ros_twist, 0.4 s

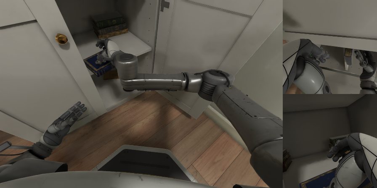R 604 269 76, 25 80 -55, 91 1 42, 71, tips 12 8 134, 25 94 135, 6 95 135, -11 95 131. L 324 286 3, 62 -69 37, -74 -35 58, 104, tips 9 10 133, 25 -112 135, 7 -113 135, -11 -113 131. Camera 126 9 408, 60 6 -79, 10 -99 0

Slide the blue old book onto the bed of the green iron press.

right_twist: {linear: {x: -0.055, y: -0.120, z: -0.016}, angular: {x: -0.07, y: -0.69, z: 0.01}}
right_gripper: {position: 0.071}
right_thumb: {thumb_x: 0.000, thumb_y: 0.000, thumb_z: 0.000}
right_index: {index_x: 0.000, index_y: 0.000, index_z: 0.000}
right_middle: {middle_x: 0.000, middle_y: 0.000, middle_z: 0.000}
right_ring: {ring_x: 0.000, ring_y: 0.000, ring_z: 0.000}
left_twist: {linear: {x: 0.000, y: 0.000, z: 0.000}, angular: {x: 0.00, y: 0.00, z: 0.00}}
left_gripper: {position: 0.104}
left_thumb: {thumb_x: 0.000, thumb_y: 0.000, thumb_z: 0.000}
left_index: {index_x: 0.000, index_y: 0.000, index_z: 0.000}
left_middle: {middle_x: 0.000, middle_y: 0.000, middle_z: 0.000}
left_ring: {ring_x: 0.000, ring_y: 0.000, ring_z: 0.000}
